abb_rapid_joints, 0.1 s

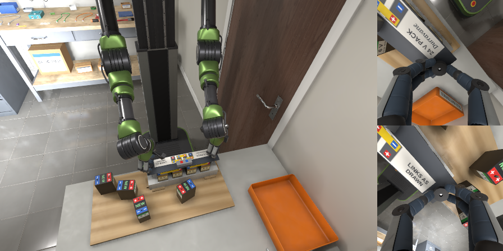R joints -2 36 39 24 -108 37, 601 -158 160, 1 0 -100, 83 -56 0, 19, tips 0 -18 145, 12 17 145, -12 19 146. L joints -13 37 39 -23 -108 -37, 600 145 160, 1 -1 -100, -66 75 -1, 19, tips 0 19 144, 12 -16 146, -12 -18 146. Torso joints 844. Base. Camera 1071 -144 901, -65 21 -73, 27 96 4
T_ROB_R: MoveAbsJ [-2.3,36.4,39.2,23.5,-107.8,36.6], vmax, fine, tool0;
T_ROB_R: g_MoveTo 19.2;
T_ROB_R: Set_thumb [0.0,-18.3,144.6];
T_ROB_R: Set_index [11.5,17.1,145.3];
T_ROB_R: Set_middle [-11.5,18.8,145.7];
T_ROB_L: MoveAbsJ [-12.8,36.7,38.8,-23.2,-107.6,-36.7], vmax, fine, tool0;
T_ROB_L: g_MoveTo 19.4;
T_ROB_L: Set_thumb [0.0,19.3,144.2];
T_ROB_L: Set_index [11.5,-16.4,145.6];
T_ROB_L: Set_middle [-11.5,-18.0,145.8];
Set_torso [844.1];
Set_base [0.0,0.0,0.0];

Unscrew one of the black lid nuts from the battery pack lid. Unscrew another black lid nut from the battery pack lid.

T_ROB_R: MoveAbsJ [-5.6,41.7,29.6,6.2,-110.4,9.6], vmax, fine, tool0;
T_ROB_R: g_MoveTo 4.5;
T_ROB_R: Set_thumb [0.0,-2.3,138.6];
T_ROB_R: Set_index [11.5,6.5,141.6];
T_ROB_R: Set_middle [-11.5,7.2,141.9];
T_ROB_L: MoveAbsJ [-9.7,42.0,29.1,-6.3,-110.1,-9.3], vmax, fine, tool0;
T_ROB_L: g_MoveTo 4.6;
T_ROB_L: Set_thumb [0.0,1.3,136.2];
T_ROB_L: Set_index [11.5,-4.4,140.6];
T_ROB_L: Set_middle [-11.5,-3.0,139.8];
Set_base [0.2,0.1,0.0];
